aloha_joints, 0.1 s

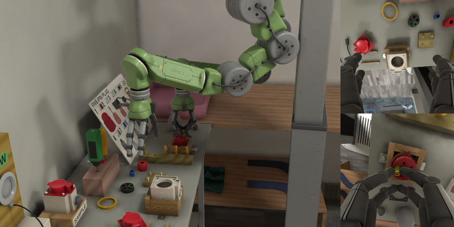R joints -27 -20 32 90 135 127 142, 364 -52 868, 0 0 -100, 94 34 0, 7, tips 18 -11 147, 18 12 147, -18 7 145, -18 -7 145. L joints 31 -36 82 66 58 -145 117, 376 374 1007, 0 0 -100, 0 -100 0, 126, tips 18 74 147, 18 -74 147, -18 -74 147, -18 74 147. Torso joints 822. Base. Camera -68 1493 1582, 28 -89 -37, -96 -28 -4
[0.537, -0.632, 1.432, 1.146, 1.011, -2.534, 2.044, 1.00, 0.018, 0.074, 0.147, 0.018, -0.074, 0.147, -0.018, -0.074, 0.147, -0.018, 0.074, 0.147, -0.473, -0.351, 0.552, 1.574, 2.356, 2.216, 2.481, 0.06, 0.018, -0.011, 0.147, 0.018, 0.012, 0.147, -0.018, 0.007, 0.145, -0.018, -0.007, 0.145, 0.822, 0.000, 0.000, 0.000]

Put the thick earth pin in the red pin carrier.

[0.537, -0.633, 1.432, 1.146, 1.011, -2.534, 2.044, 1.00, 0.018, 0.074, 0.147, 0.018, -0.074, 0.147, -0.018, -0.074, 0.147, -0.018, 0.074, 0.147, -0.473, -0.351, 0.552, 1.575, 2.356, 2.217, 2.480, 0.08, 0.018, -0.012, 0.147, 0.018, 0.014, 0.147, -0.018, 0.009, 0.145, -0.018, -0.009, 0.145, 0.822, 0.000, 0.000, 0.000]
